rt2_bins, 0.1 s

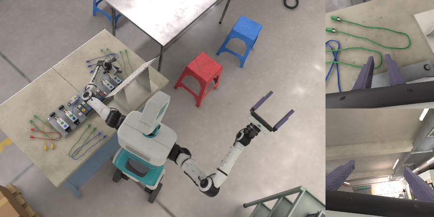R 382 -535 861, 74 -25 62, -13 -96 -23, 128. L 565 547 32, 54 -20 -82, -35 -94 0, 30. Base. Camera -487 -209 1995, 43 12 -90, 47 -87 10

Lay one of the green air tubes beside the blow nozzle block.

0 128 128 128 128 128 128 0 129 128 124 128 128 128 194 128 128 128
